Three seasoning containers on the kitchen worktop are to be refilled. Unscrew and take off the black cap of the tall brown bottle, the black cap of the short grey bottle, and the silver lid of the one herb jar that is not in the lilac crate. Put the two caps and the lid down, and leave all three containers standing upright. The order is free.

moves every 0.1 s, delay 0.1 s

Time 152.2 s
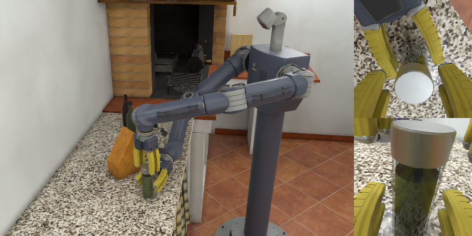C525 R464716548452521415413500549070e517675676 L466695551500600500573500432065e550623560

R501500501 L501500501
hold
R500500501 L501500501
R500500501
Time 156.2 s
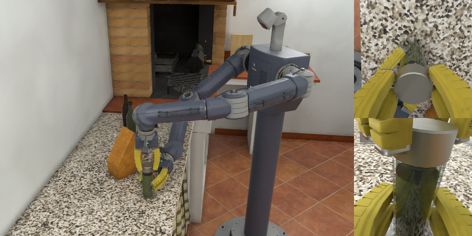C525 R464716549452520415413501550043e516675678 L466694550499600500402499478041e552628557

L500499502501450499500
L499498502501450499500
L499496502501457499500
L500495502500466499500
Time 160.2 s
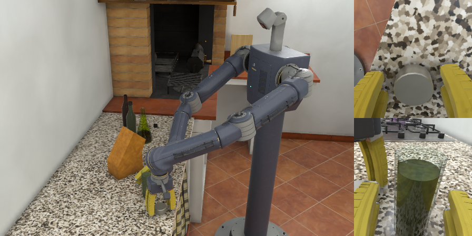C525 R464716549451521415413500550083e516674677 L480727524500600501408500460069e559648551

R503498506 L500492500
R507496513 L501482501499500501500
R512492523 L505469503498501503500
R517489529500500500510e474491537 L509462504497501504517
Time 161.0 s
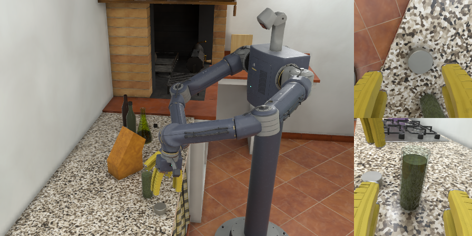C525 R475709567451521415413500550086e502669697 L486704527487599490409484461078e577634534

R514481525 L510469508494500512500
R510486517 L505478506496500509500
R505491509 L501488504498500505500
R502496504
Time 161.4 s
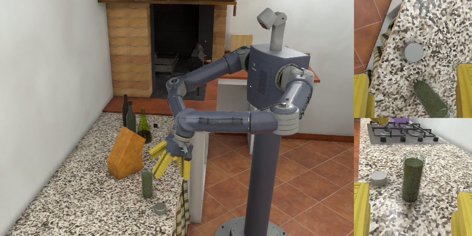C525 R480701577451521415413500550100e497665709 L490692531471594482414466463100e592628525

L500499500
hold
L500500500
hold
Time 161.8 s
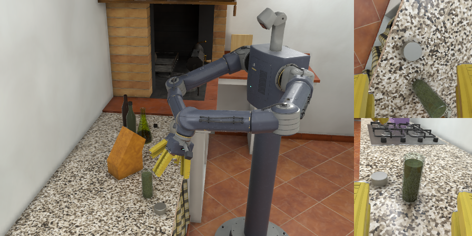C525 R480701577452521415413500550100e496665709 L490691531471594482414466463100e592628525

hold
hold
hold
hold
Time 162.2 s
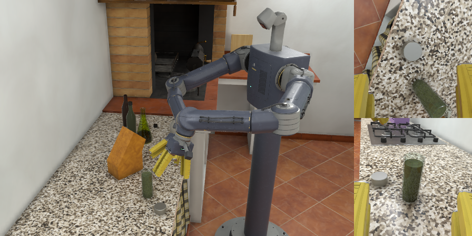C525 R480701577452521415413500550100e496665709 L490692531471594482414466463100e592628525

hold
hold
hold
hold
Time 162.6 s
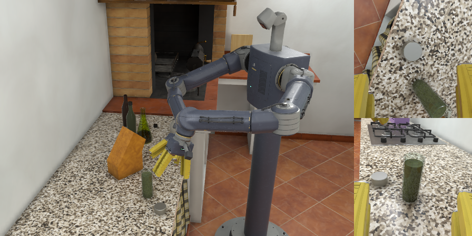C525 R480701577452521415413500550100e496665709 L490692531471594482414466463100e592628525

hold
hold
hold
hold
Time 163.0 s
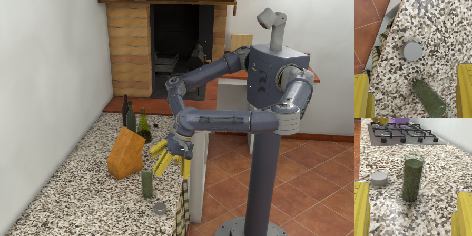C525 R480701577452521415413500550100e496665709 L490692531471594482414466463100e592628525

done
